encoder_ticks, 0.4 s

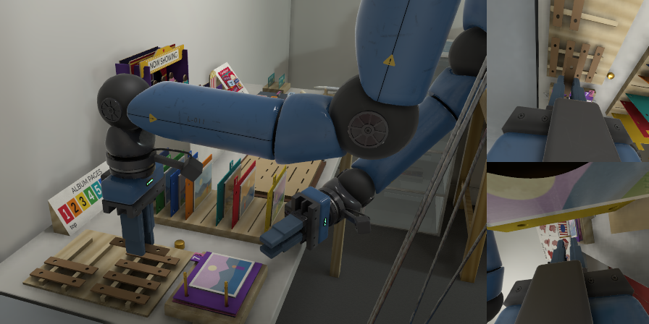R joints -45 -3 49 134 -45 -63, 295 157 55, 25 96 -13, 5 -15 -99, 13. L joints 15 2 92 0 -93 0, 436 311 91, 1 0 -100, 26 -97 0, 17. Torso joints 830. Base. Camera -43 731 509, 51 -75 -42, -82 -57 0
1538,2019,2605,3576,1535,1327,13,2219,2067,3091,2049,990,2050,17,830,0,0,2048

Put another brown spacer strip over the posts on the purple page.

1538,2020,2604,3576,1535,1326,13,2259,1922,3235,2048,988,2010,0,830,0,0,2048
